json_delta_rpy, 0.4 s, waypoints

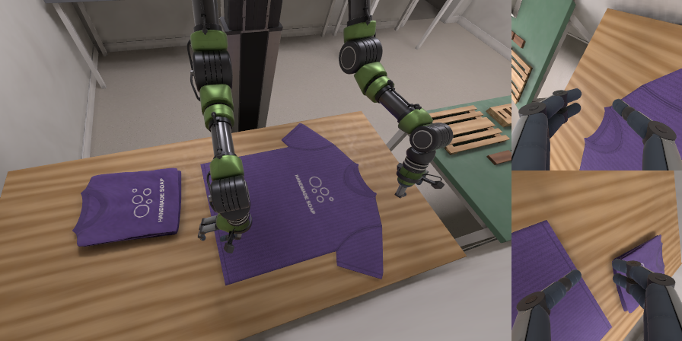R 680 -333 974, -5 -50 -86, -32 -81 49, 44, tips 0 -31 145, 12 30 147, -12 30 147. L 699 344 996, 10 53 -84, 42 -79 -45, 44, tips 0 31 146, 12 -30 147, -12 -30 147. Base. Camera 892 -325 1663, -49 22 -84, 29 95 8

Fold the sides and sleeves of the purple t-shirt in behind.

{"right": {"position": {"x": -5.3, "y": 2.3, "z": -6.2}, "rotation": {"roll": 8.6, "pitch": -6.9, "yaw": -26.6}, "thumb": {"thumb_x": 0.0, "thumb_y": -0.3, "thumb_z": 0.0}, "index": {"index_x": 0.0, "index_y": 0.4, "index_z": 0.1}, "middle": {"middle_x": 0.0, "middle_y": 0.4, "middle_z": 0.1}}, "left": {"position": {"x": -12.9, "y": -7.4, "z": -13.5}, "rotation": {"roll": -11.5, "pitch": -2.9, "yaw": 24.7}, "grip": 0.36, "thumb": {"thumb_x": 0.0, "thumb_y": 0.3, "thumb_z": 0.0}, "index": {"index_x": 0.0, "index_y": -0.4, "index_z": 0.1}, "middle": {"middle_x": 0.0, "middle_y": -0.4, "middle_z": 0.1}}}
